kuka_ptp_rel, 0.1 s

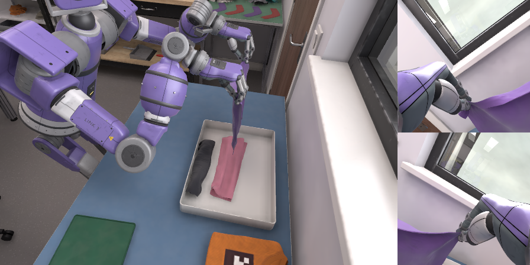R joints 80 14 -37 121 8 -105 45, 561 -40 339, 42 7 -90, 91 -3 42, 0, tips 13 41 125, 22 49 125, 3 49 126, -13 47 121. L joints 77 41 -29 126 29 -93 43, 562 185 338, 42 0 -91, -91 0 -42, 0, tips 14 -39 125, 21 -48 125, 4 -45 124, -12 -47 122. Torso joints 431. Base. Camera 575 -651 762, -14 71 -69, 97 23 3

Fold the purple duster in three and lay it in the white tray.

R: PTP_REL {A1 0.06, A2 -0.09, A3 -0.10, A4 -0.03, A5 -0.08, A6 -0.07, A7 0.03}
L: PTP_REL {A1 -0.10, A2 0.12, A3 0.12, A4 0.04, A5 0.09, A6 0.09, A7 -0.01}
SET_base({forward 0.4, left -11.9, turn_left 0.01})
